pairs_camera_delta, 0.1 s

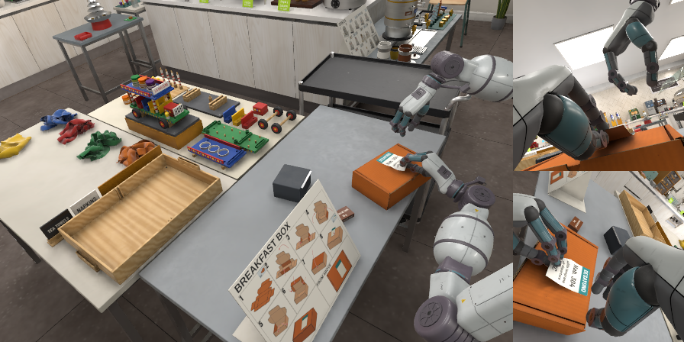R 558 -156 1313, 3 69 72, -90 33 -27, 25, tips 21 35 153, 30 80 155, 6 81 154. L 544 -30 1268, -46 -11 88, 52 77 37, 0, tips 22 -45 152, 30 -60 153, 6 -62 155. Base. Camera 959, -11 -76 -64

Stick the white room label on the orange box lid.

R: position x=-5 y=+5 z=+0 rotation rx=-0.1 ry=-0.4 rz=-0.3 grip=+1 thumb thumb_x=+0 thumb_y=+0 thumb_z=+0 index index_x=+0 index_y=+0 index_z=+0 middle middle_x=+0 middle_y=+0 middle_z=+0 | L: position x=-1 y=+2 z=-1 rotation rx=+0.0 ry=+0.2 rz=+0.1 grip=+1 thumb thumb_x=+0 thumb_y=-13 thumb_z=-4 index index_x=-1 index_y=+8 index_z=-4 middle middle_x=+0 middle_y=+5 middle_z=-3
